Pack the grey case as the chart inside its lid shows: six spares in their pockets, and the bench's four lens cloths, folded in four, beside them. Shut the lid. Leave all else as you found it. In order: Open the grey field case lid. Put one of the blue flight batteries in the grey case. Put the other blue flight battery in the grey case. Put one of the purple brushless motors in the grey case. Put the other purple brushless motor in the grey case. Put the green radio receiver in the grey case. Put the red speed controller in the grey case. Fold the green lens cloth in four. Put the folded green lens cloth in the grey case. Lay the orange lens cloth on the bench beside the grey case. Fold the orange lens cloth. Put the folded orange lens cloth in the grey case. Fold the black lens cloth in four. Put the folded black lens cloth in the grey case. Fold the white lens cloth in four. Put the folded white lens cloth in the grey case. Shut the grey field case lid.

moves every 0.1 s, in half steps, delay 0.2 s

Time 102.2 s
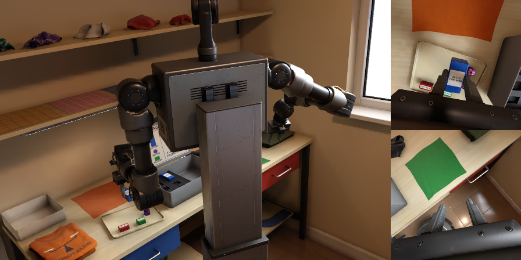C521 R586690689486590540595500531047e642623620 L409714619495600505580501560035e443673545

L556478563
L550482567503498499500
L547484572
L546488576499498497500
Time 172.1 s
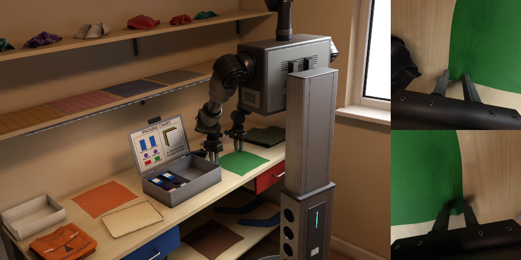C521 R549738767500600500432500574029e590633733 L510738731500600500568500426030e504649667

hold
R502502501500500500495 L499504497500500500494
hold
R500502500500500500495
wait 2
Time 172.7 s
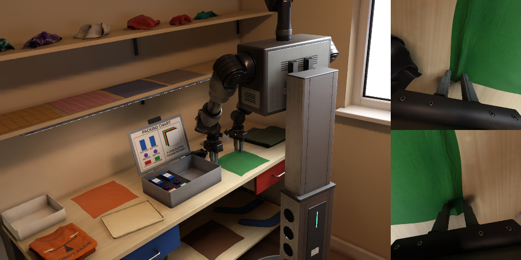C521 R549738767500600500432500574028e590633733 L510738731500600500567500426024e504649667

hold
R500502500500500500493 L498504499500500500494
hold
hold
hold
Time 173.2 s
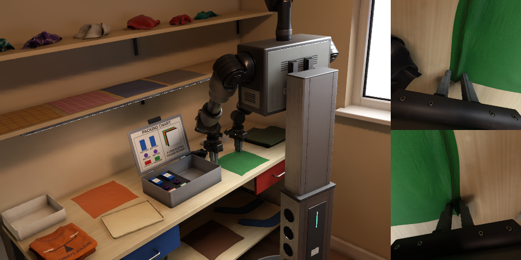C521 R549738767500600500432500574017e590633733 L510738731500600500567500426024e504649667

hold
hold
R500502500500500500494 L499504497499500502493
hold
hold
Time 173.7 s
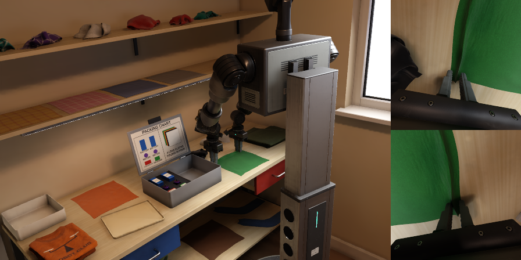C521 R549738767500600500432500574017e590633733 L510738731500600501567500426018e504649667

hold
R502502501498500499494 L499504497498500499495
R502502501498500499494 L499504497498500499495
L498504499500500500495
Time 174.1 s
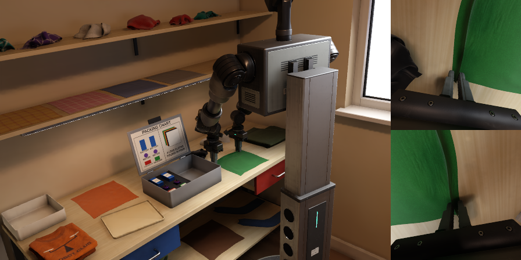C521 R549738767500600500432500574011e590633733 L510738731500600500567500426011e504649667

hold
hold
hold
hold
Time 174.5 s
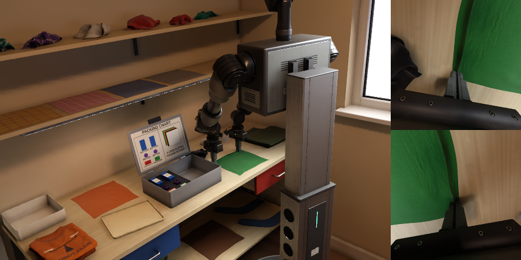C521 R549738767500600500432500574002e589633733 L510738731500600500567500426002e504649667

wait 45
R495486511508502506500e542518518 L502492496503500503500
R503478499e582528533 L505480493506500507500
R516478477506498507500e597532537 L508472491509500508500
R519472476507498509500e604532527 L512466488511500509500
R518462477512500512500 L514462482512500512500
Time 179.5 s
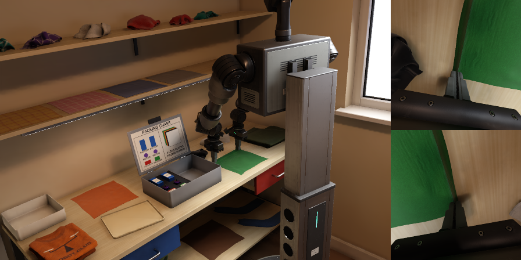C521 R549736767497600504433495574002e597636736 L510736731497600503567504426002e503652663

R520460478514502513500 L518462477514500513500
R521462476514500513500 L519464476514500513500
R524468473514500513500 L522468474514500513500
R525472472514500513500 L524472473513500514500
